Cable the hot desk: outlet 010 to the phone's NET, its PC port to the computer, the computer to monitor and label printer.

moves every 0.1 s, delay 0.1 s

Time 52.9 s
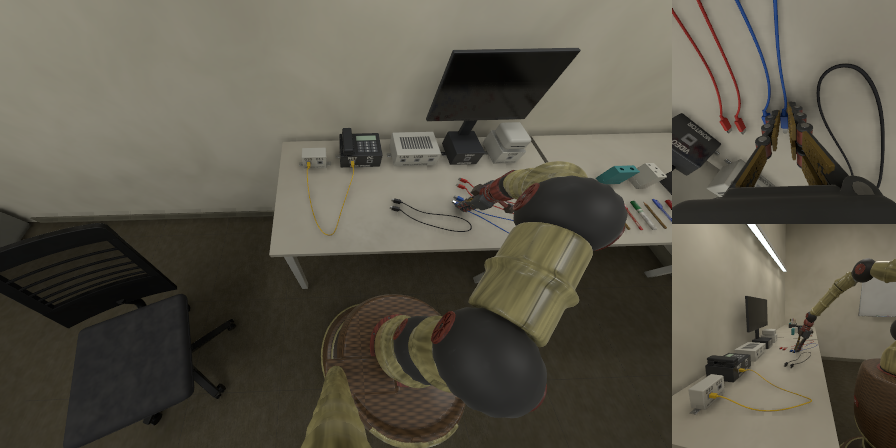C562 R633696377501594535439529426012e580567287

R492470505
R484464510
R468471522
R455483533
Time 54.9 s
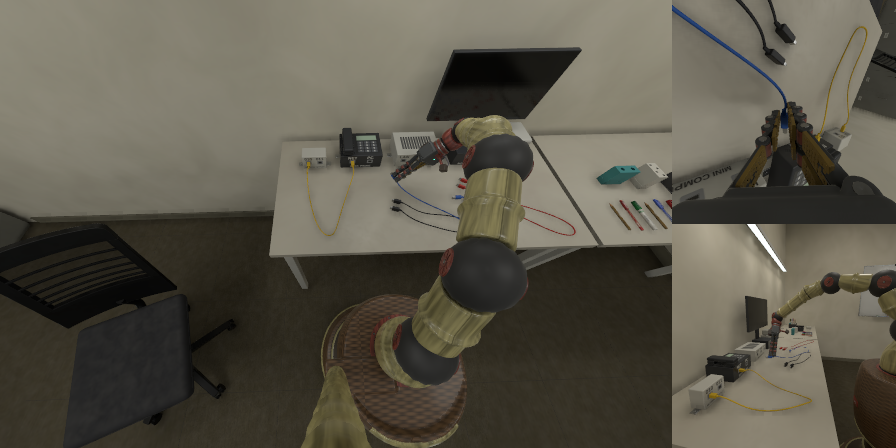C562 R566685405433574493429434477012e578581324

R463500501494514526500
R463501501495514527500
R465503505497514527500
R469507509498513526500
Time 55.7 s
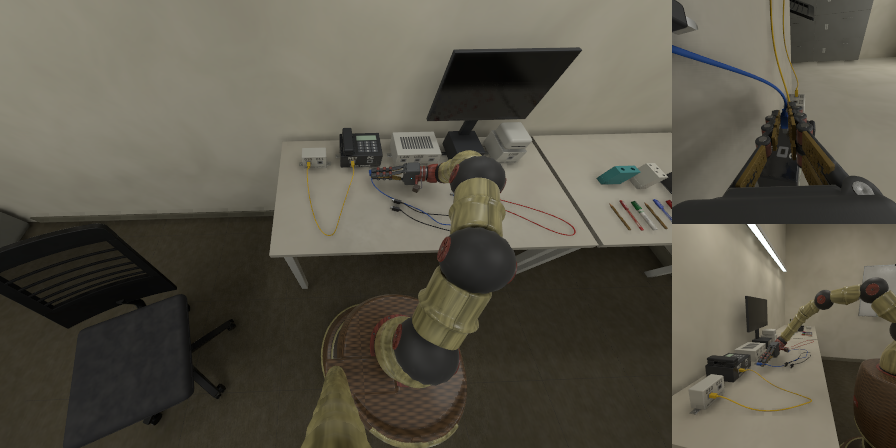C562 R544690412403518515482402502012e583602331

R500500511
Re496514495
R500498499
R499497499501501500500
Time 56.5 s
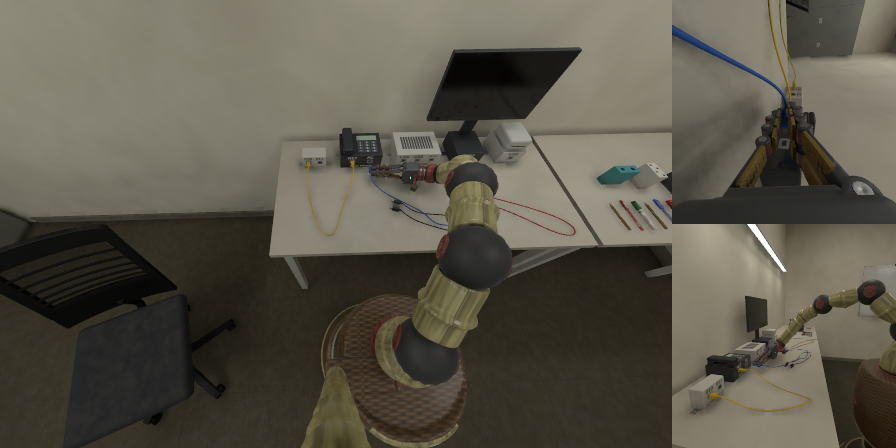C562 R544691417403515517485401501012e583608333

hold
hold
hold
hold
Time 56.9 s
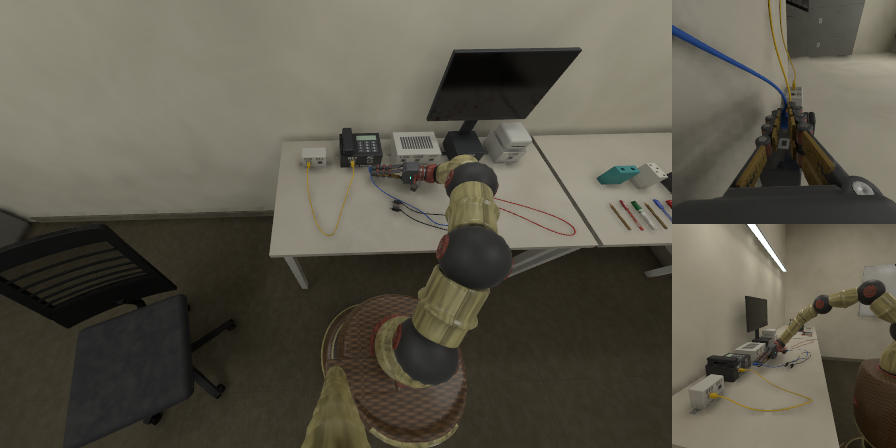C562 R544691417403515517485401501012e583608333

R500499503
R500500507
R501501511501501501500
R500501511
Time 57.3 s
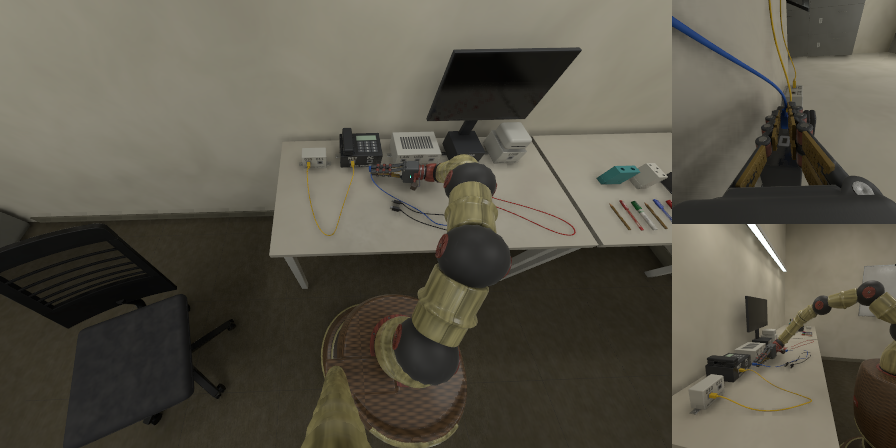C562 R545691419403515517485401501012e583609334

R500500510
R499498508
R499498506
R499498505
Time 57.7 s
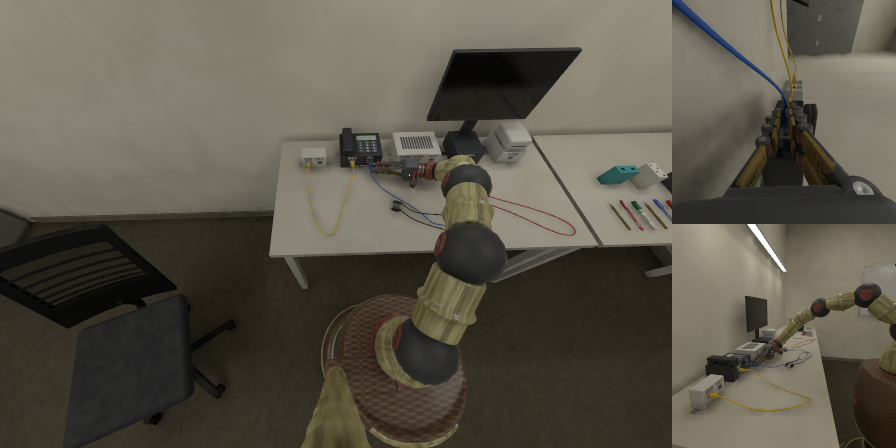C562 R545692423403514518486401500012e583613336

R499498504
R499499504
hold
Re499512500
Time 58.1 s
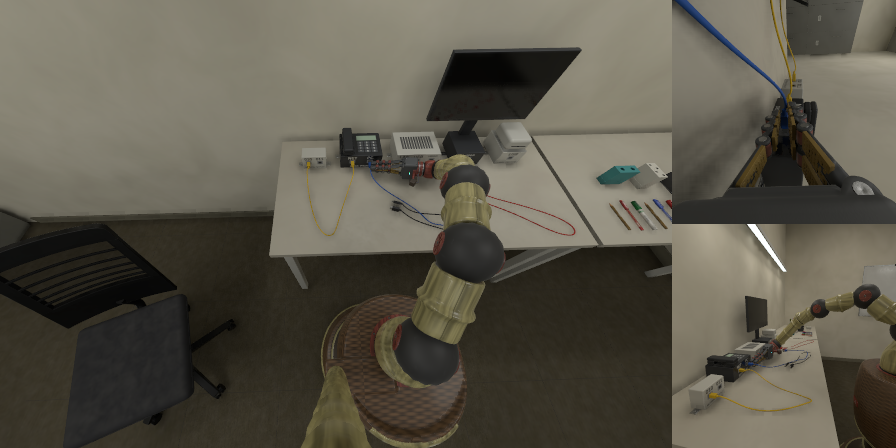C562 R545692425403514518486401500012e583614337

hold
hold
hold
R498498506500502500500
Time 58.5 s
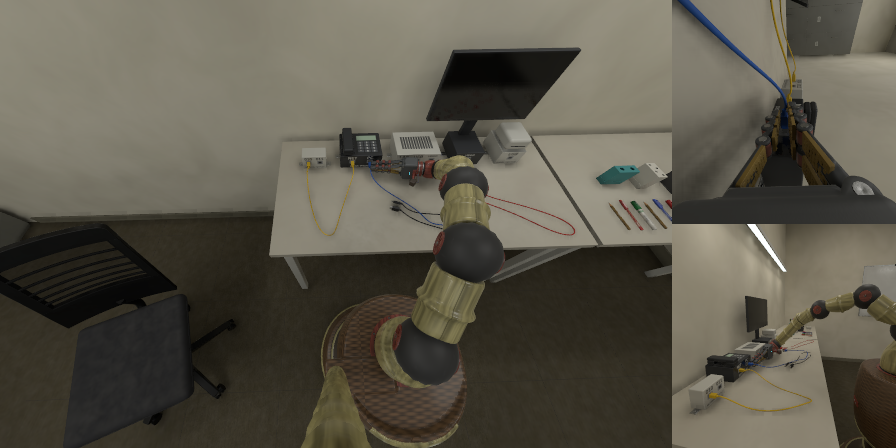C562 R545692425402514517486401500012e583616337

R498498509
R497498511500503499500
R497499511
R497499511
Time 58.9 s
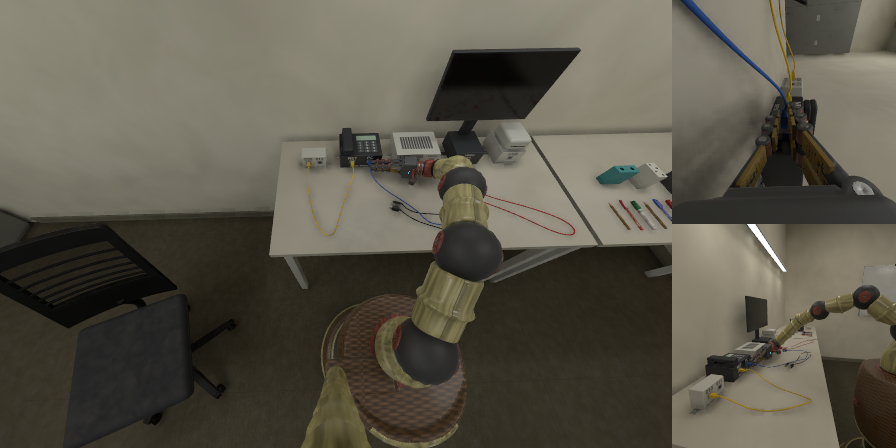C562 R544692427403513518487401500012e582617338

R497499511500503499500
hold
hold
hold
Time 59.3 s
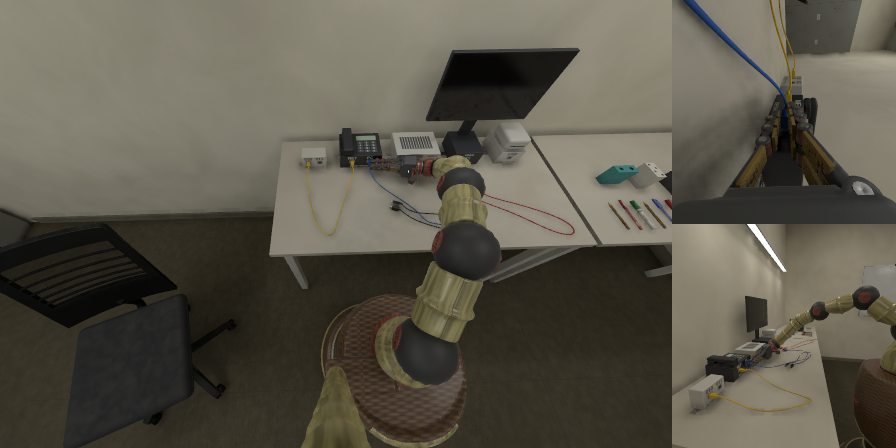C561 R544692429403513518487401500012e582618340

R497499505500502499500
R498499503500501499500
R499499500
R499499498500501499510
R499499498500501499509
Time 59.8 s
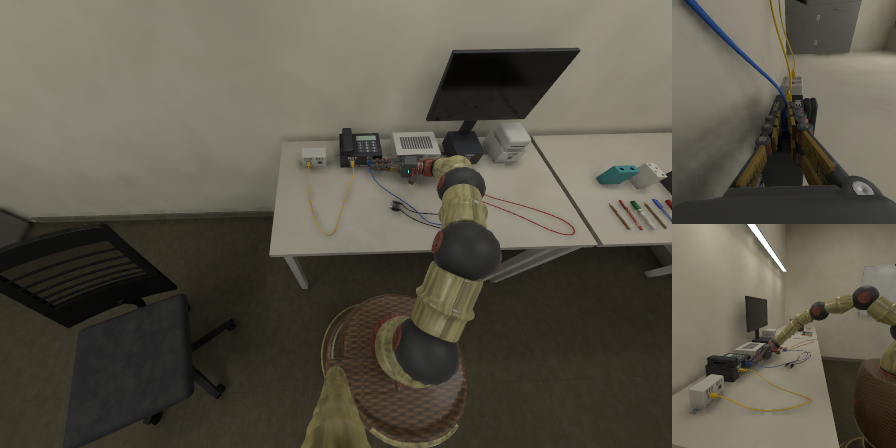C562 R545692428402513518487401500012e583617339

hold
R499499498
hold
hold
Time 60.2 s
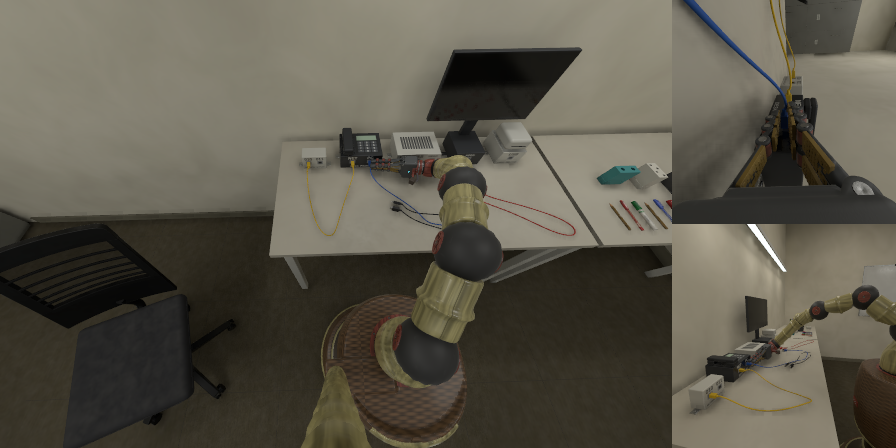C562 R545692427403513518486401500013e583616337

hold
hold
hold
hold
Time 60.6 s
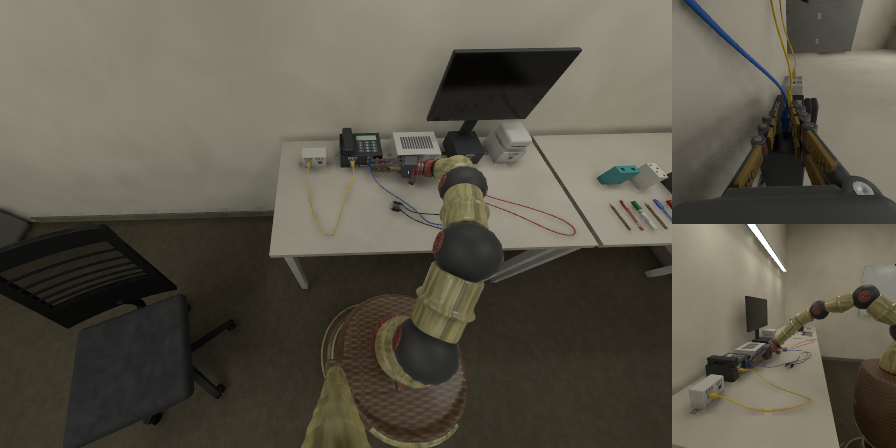C562 R545692427403514519486401501021e583616337

R509491496
R517483492501499499500
R521471488501495492500
R517466484501491485523
R523468481501488479500
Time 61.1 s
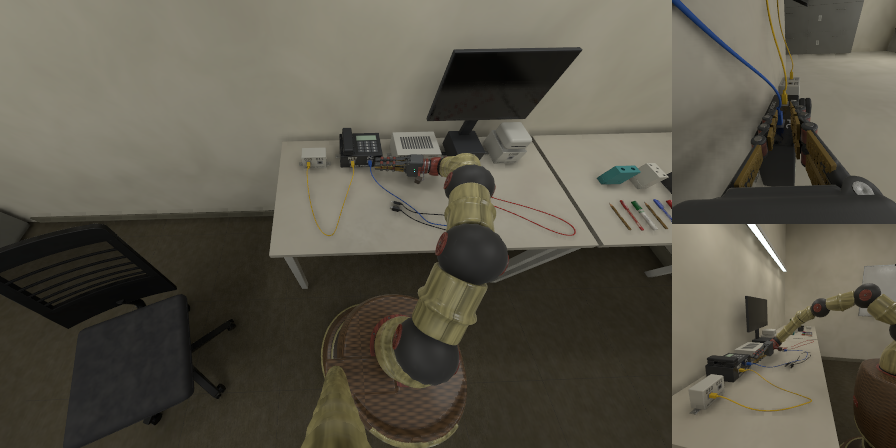C562 R550687424403517517483402500021e585611335

R531479476502486477500
R539489476503485477500
R542495476505485477500
R544498476506485476500
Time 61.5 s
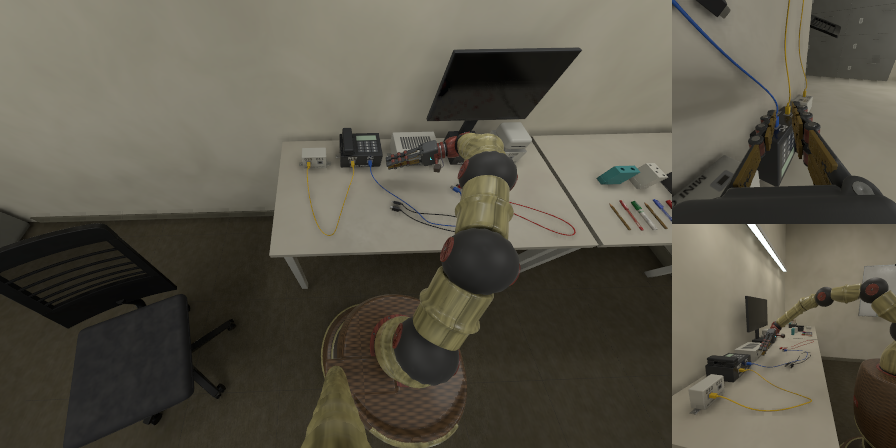C562 R562678416410544501456411491029e586597330

R544499475507485476500
R543499475508485477500
R543499476509485478500
R544499477511485478500
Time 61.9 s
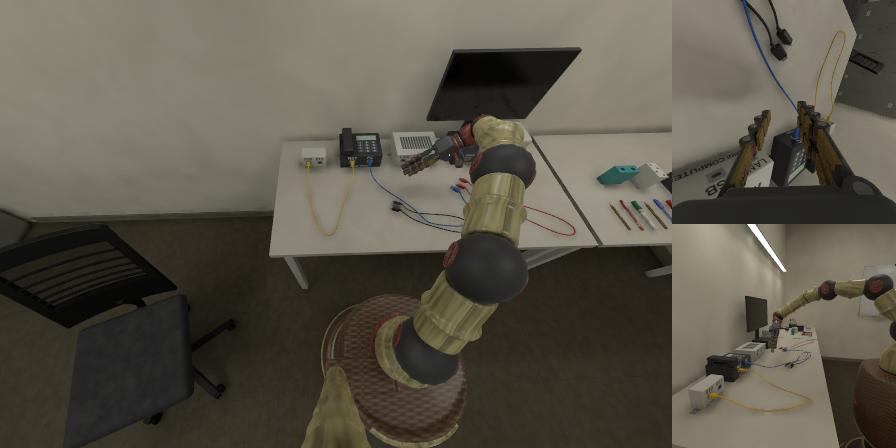C562 R580678406429570491434430472044e586587325

R544498477512485479500
R544498476513485479500
R544498477514485480500
R544498477515485481500
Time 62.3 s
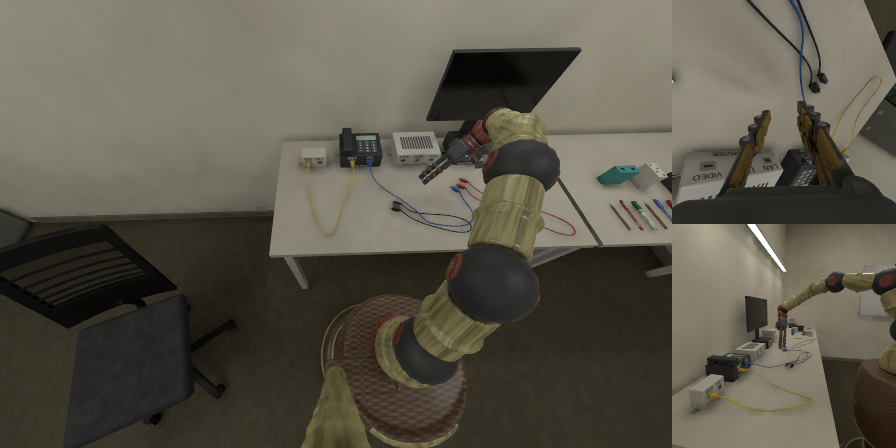C562 R598678398453588492426456449044e584577316

R544498477515485481500
R544498477516485482500
R544498478517485483500
R544498478518485485500
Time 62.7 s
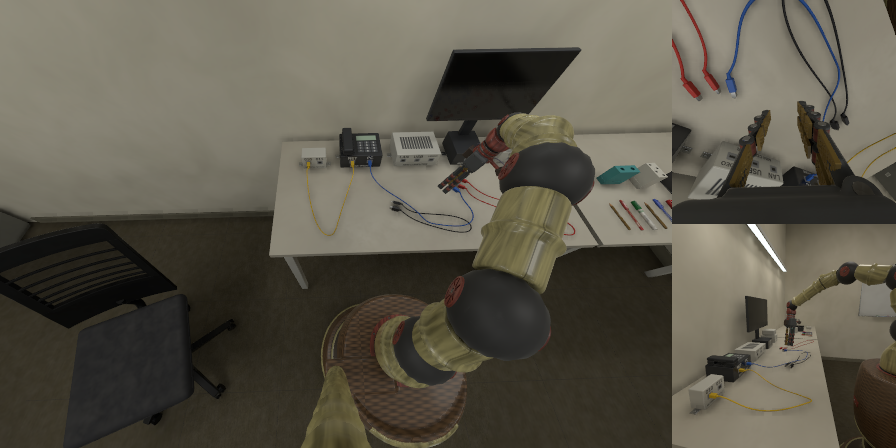C562 R616678389477597505432487428044e582568303

R542498479519485486500
R537502482517487488500
R530507487514490490500
R518512495509493494500
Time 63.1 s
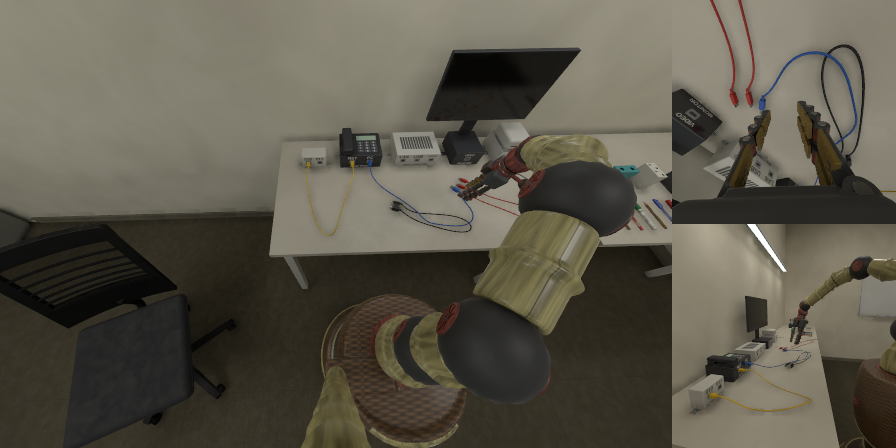C562 R632678382491596527448519416044e581563289

R508513501505496497500
R501508503
R499502500501500499500
hold
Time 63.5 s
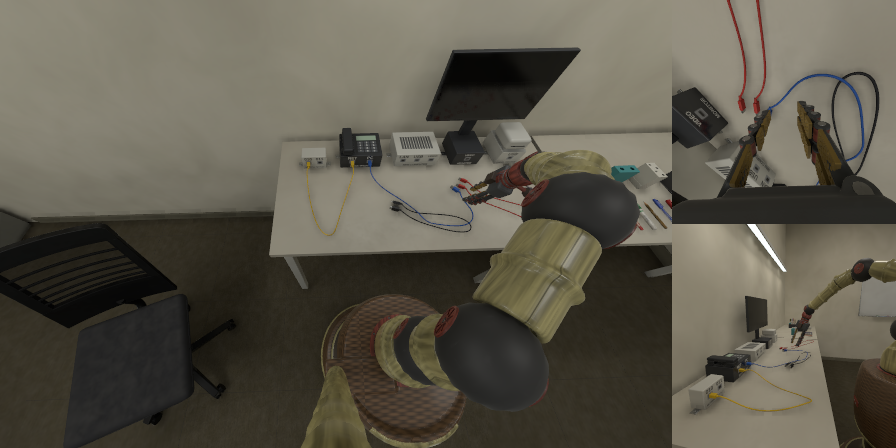C562 R637683381494594535456529415044e582566287

R499497498
hold
hold
R486498501500501500500
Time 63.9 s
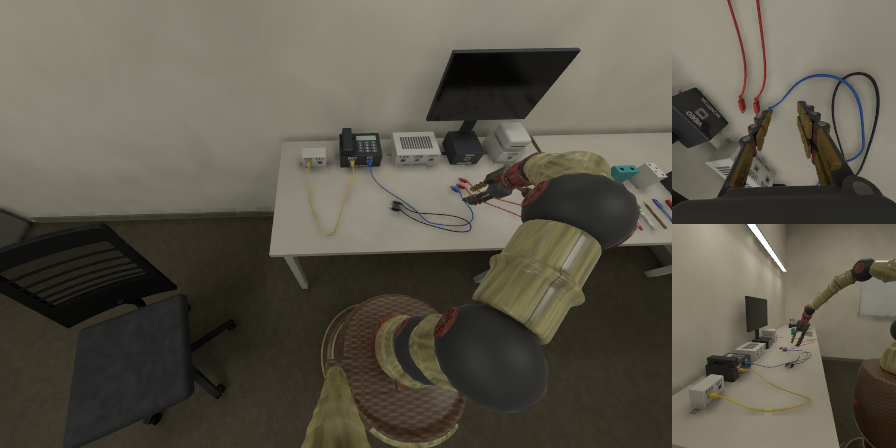C562 R637683381495593535456529415044e582566287

R471497502499502500500
R454495503498502500500
R444495504497503500500
R437495506496503500500
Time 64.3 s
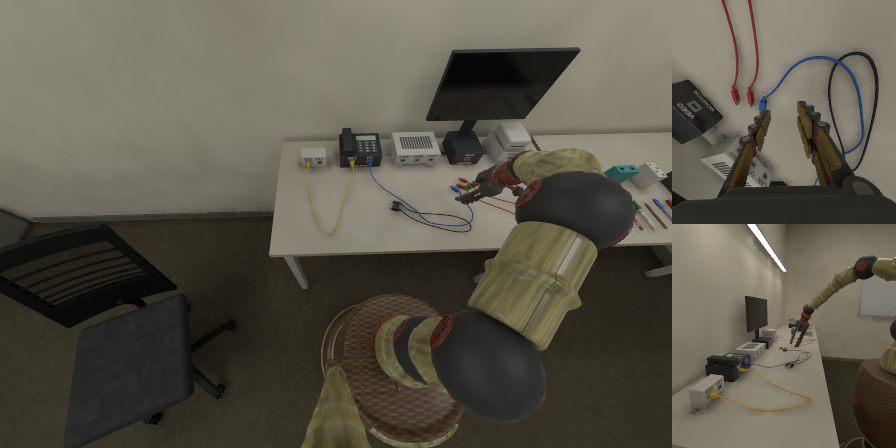C562 R628682382495594534454528416044e577563286

R434495506494503500500
R433494506493503501500
R432495506493503501500
R433494506493503501500
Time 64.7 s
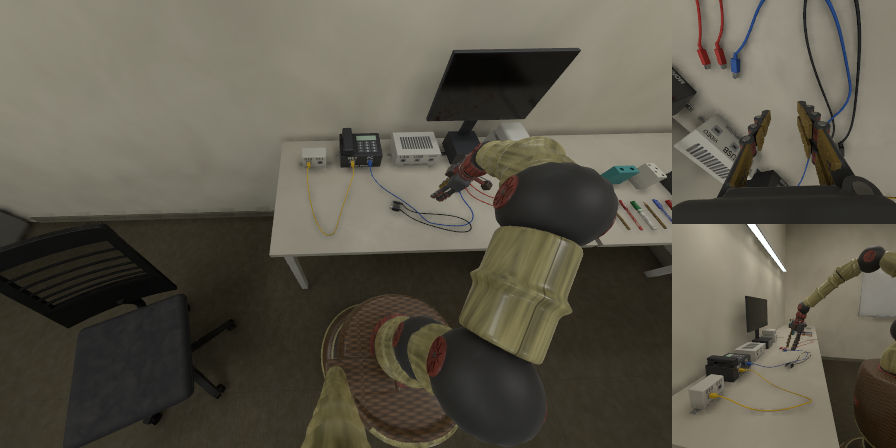C562 R602681385497596527450522416044e566558285

R432495505492503501500
R433495506493504501500
R433495506495504500500
R433494506497503500500
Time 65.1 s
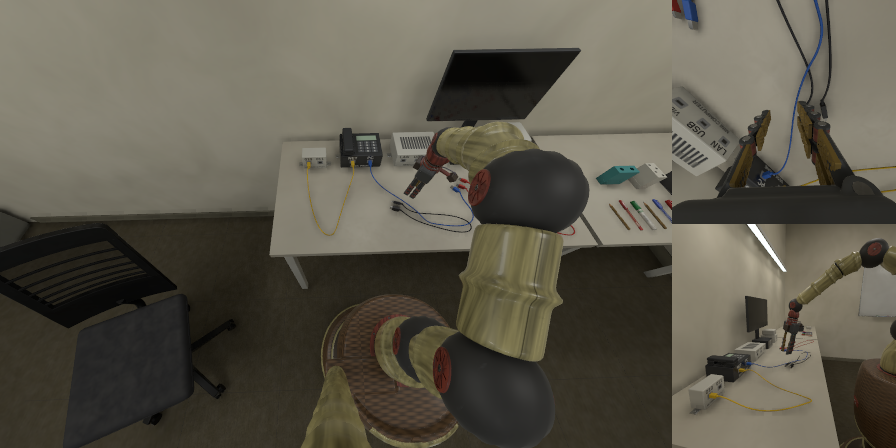C562 R575679387499598517446514417044e557556288

R433494506498503501500
R433494506500503501500
R434495507502503501500
R434494507504503500500
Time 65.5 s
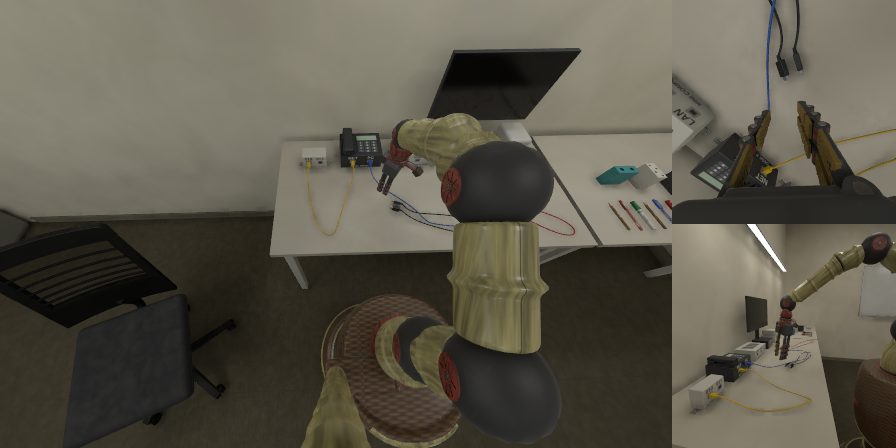C562 R549678390501599515442512420044e548555290

R434494507505503500500
R434494507507503501500
R434495507508503501500
R435495507508503501500
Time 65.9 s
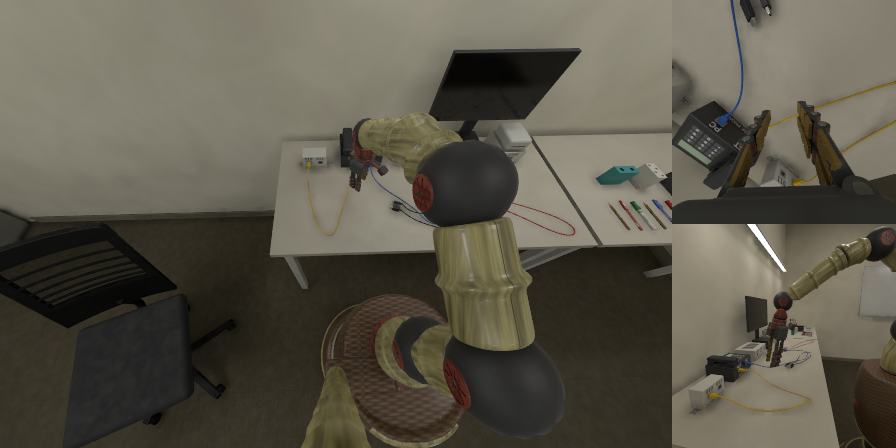C562 R522676393503598521439518423044e539555290

R434494507507503501500
R434494507507504501500
R436494507506504501500
R442495506504503501500
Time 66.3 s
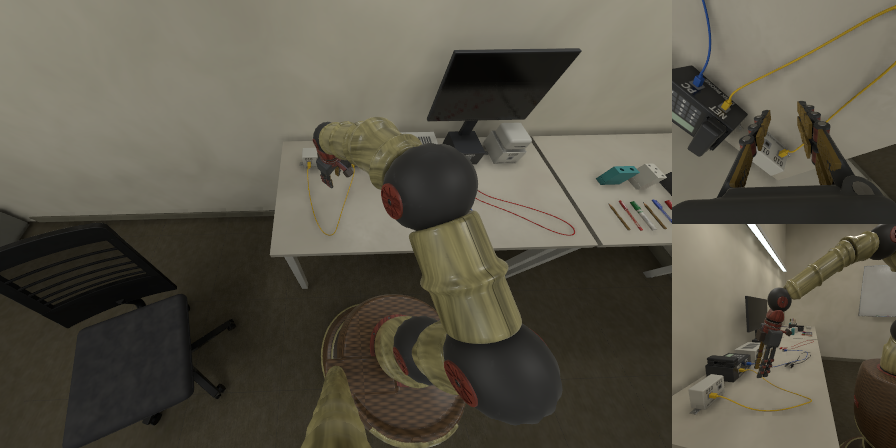C562 R495674397505595531435526429044e529557291

R452495505503502501500
R465496503
R477496502501501501500
R489497500
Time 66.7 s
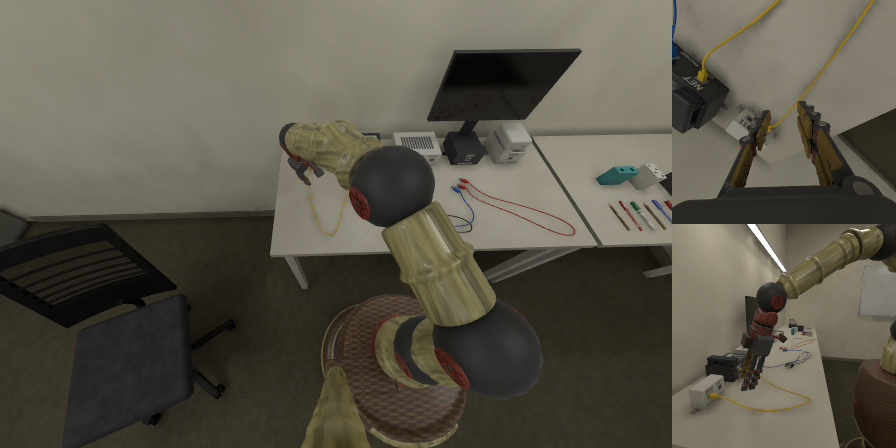C562 R475673399506594535433529432044e520560294

R497498499
hold
hold
hold
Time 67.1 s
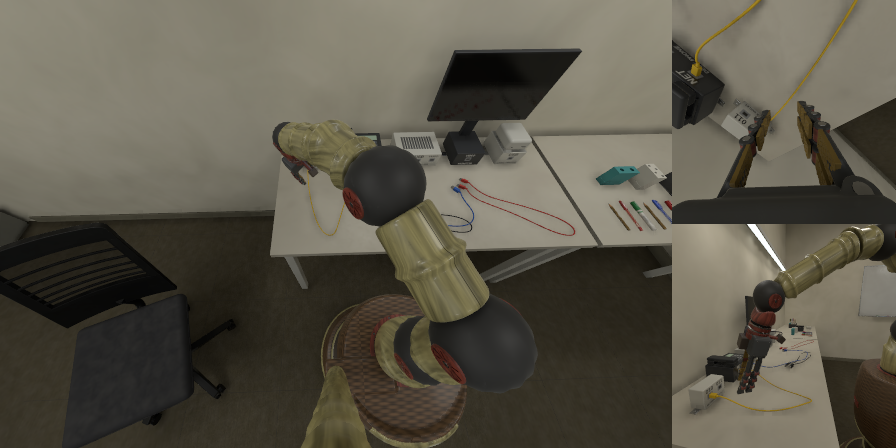C562 R472673399506594535432529433044e518561295

hold
R502498499
hold
R502498499
hold
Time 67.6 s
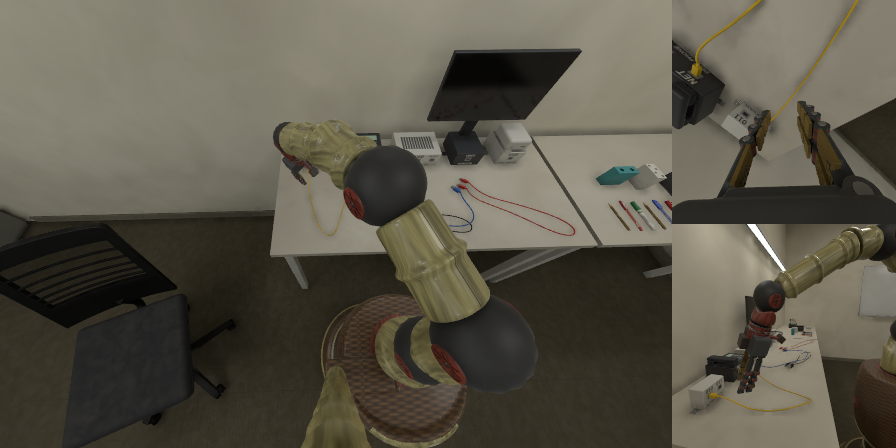C562 R472673399505594535432529433044e518561295

hold
B500498500
B500494500
B499487500
B498480500
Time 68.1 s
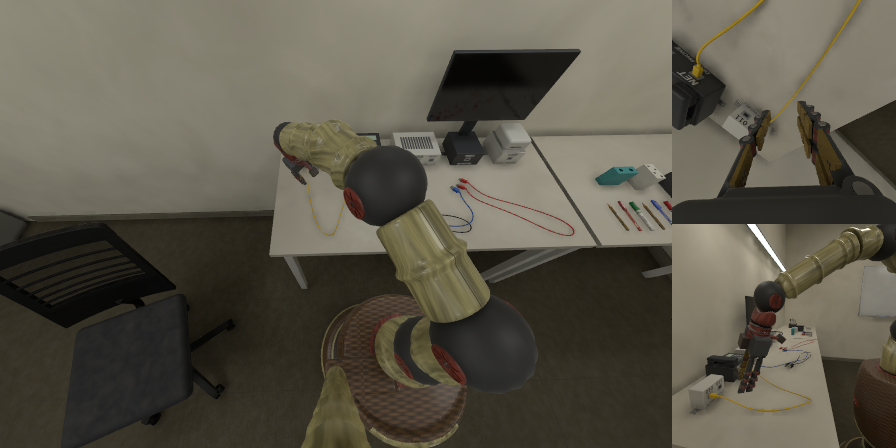C562 R473673399506594535432529433044e519561295

B498472500
B498465501
B498458501
B497452500
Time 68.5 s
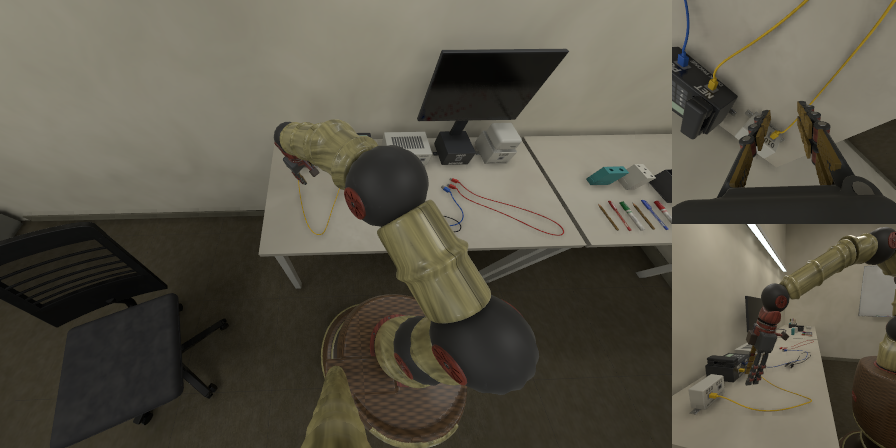C562 R473673399506594535432529433044e517560295

B496447500
R501498499 B496442501
B496437501
B496432500
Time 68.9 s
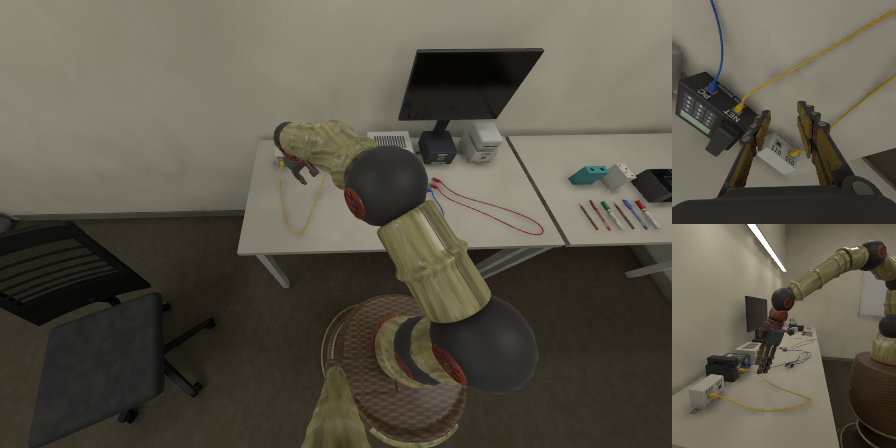C562 R473673399506594535432529433044e516561295

B495429500
B495426501
B495424501
B495423501
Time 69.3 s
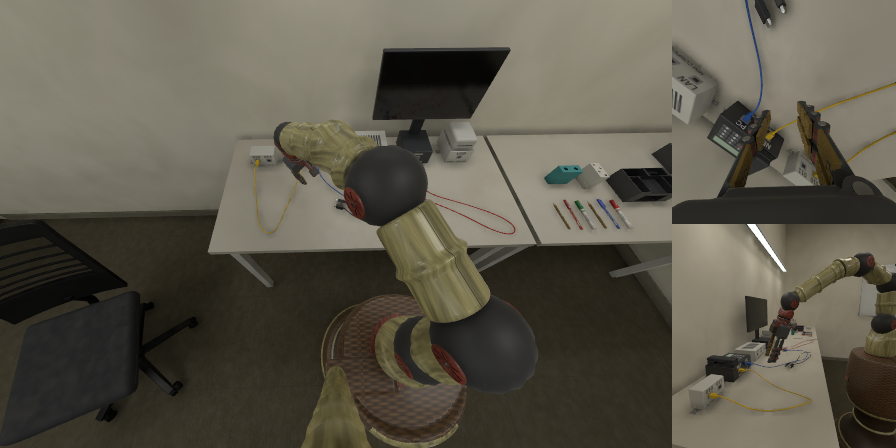C562 R472673399505594535432529433044e515561295

B495422501
B494422501
B494422501
B495423500
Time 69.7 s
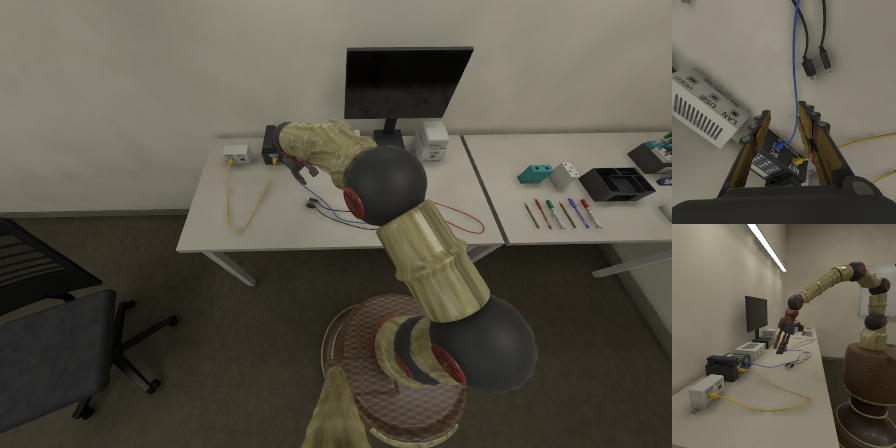C562 R472673399505594535432529433044e515561295

B496425500
B495429501
B495432501
B496436501
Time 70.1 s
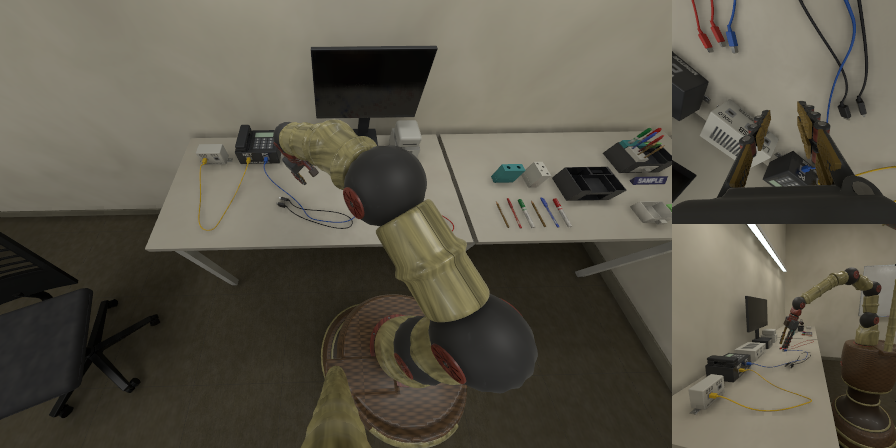C562 R472673399505594535432529433044e515561295

B496440500
B496446500
B497451500
B497458501
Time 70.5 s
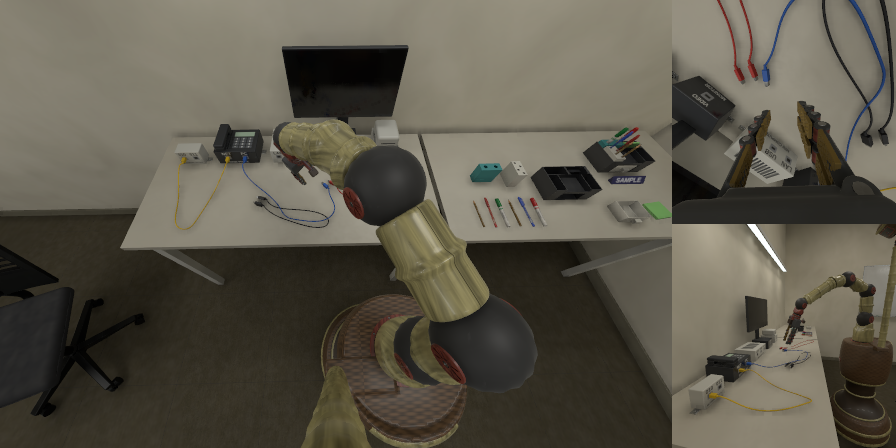C562 R472673399505594535432529433044e515561295

B498464501
B498471501
B499478500
B499485500
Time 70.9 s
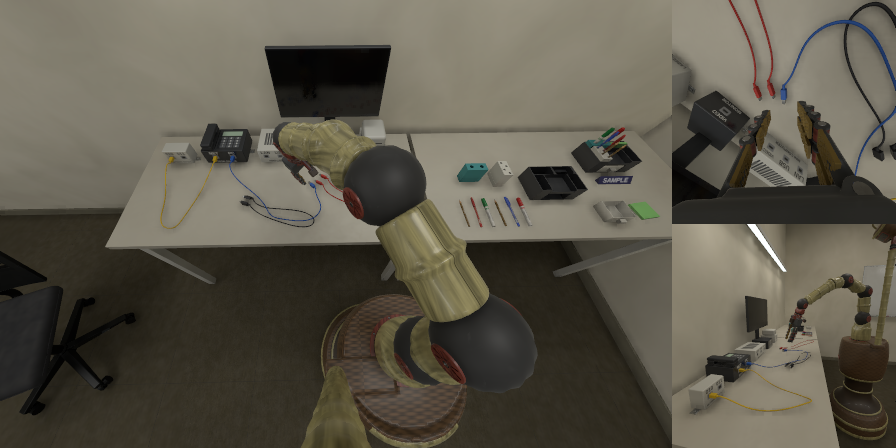C562 R471673399505594535432529433044e516561295

B499492500
hold
hold
hold
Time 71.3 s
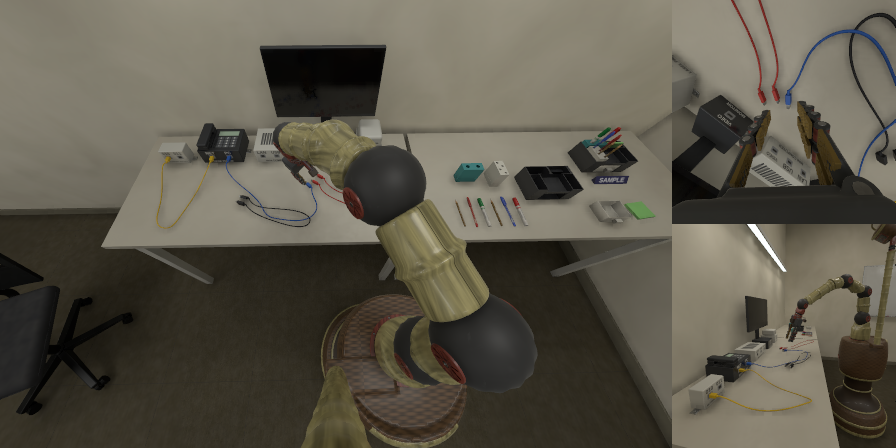C562 R472673399505594535432529433044e518561295

hold
R503510499
R504522498500501500500
R504527498
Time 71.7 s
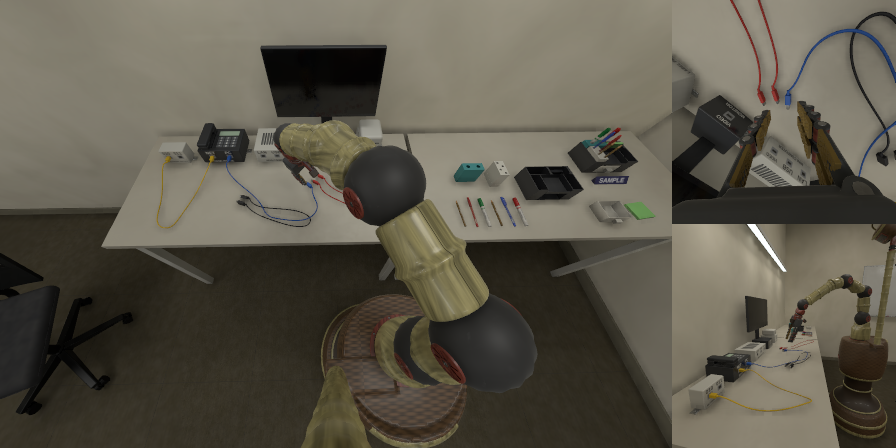C562 R472676399505594535432529433044e518561295

R502519499
R502509499
R502502498
hold
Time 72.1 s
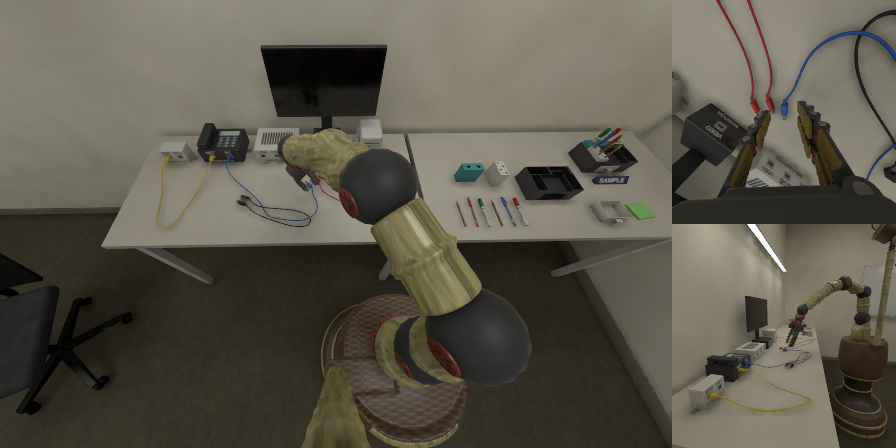C562 R473683399506594535431529433044e517565297

hold
hold
R500504502501504500486
R499510504501509499500
R499517506501513499500
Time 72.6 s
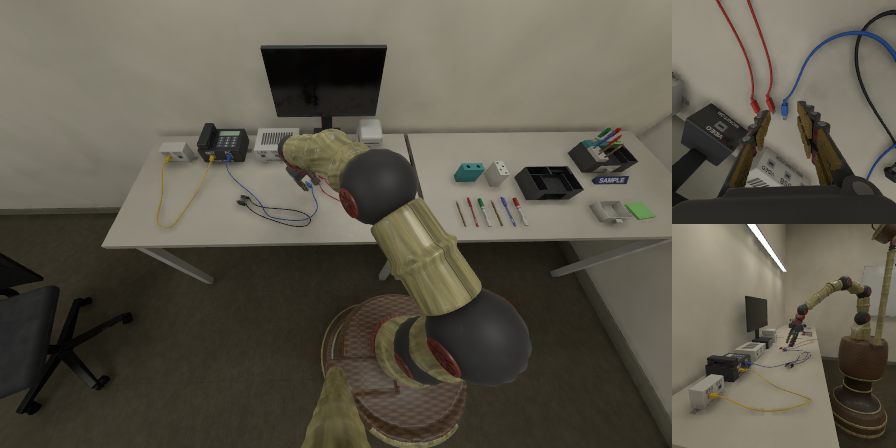C562 R473684399506593535430529435044e517565298

R499518508501514499500
R502517507501510499500
R503513505
R503508502
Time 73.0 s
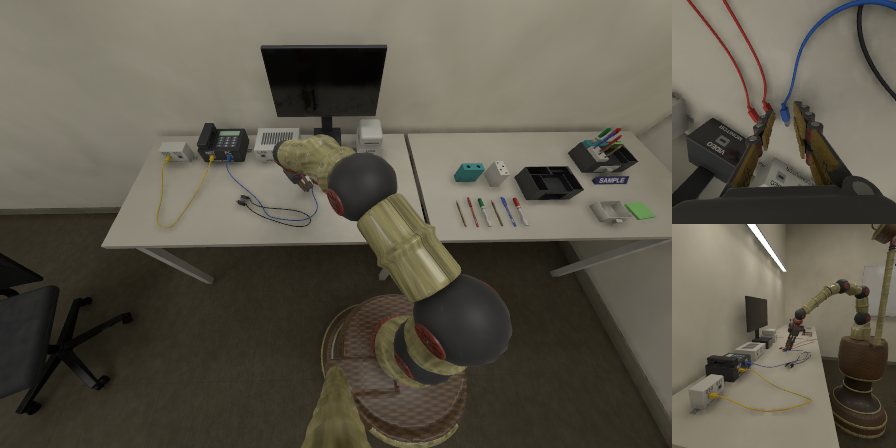C562 R473692402514593534421531448030e512572303

R502504501501500501494
R503502501
R504503502
hold
